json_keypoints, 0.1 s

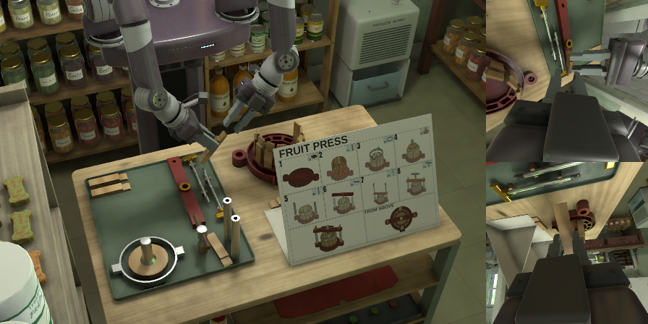R 431 -6 1033, 4 63 -78, -100 1 -4, 23. L 429 56 1074, 4 -63 -77, -32 -74 59, 24. Base. Camera 1648 -334 2173, -68 23 -69, 32 95 1
{"right": {"points": [426.2, -81.7, 1126.3, 452.3, -6.6, 1033.9, 409.1, -6.3, 1032.1]}, "left": {"points": [424.5, 132.1, 1166.7, 422.2, 39.8, 1086.9, 436.2, 72.5, 1060.9]}, "base": [0.0, 0.0, 0.000]}

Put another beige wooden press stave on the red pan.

{"right": {"points": [426.4, -81.7, 1126.3, 440.9, -6.6, 1033.3, 420.9, -6.4, 1032.5]}, "left": {"points": [423.0, 121.1, 1153.2, 423.2, 27.9, 1074.5, 433.5, 61.1, 1047.5]}}
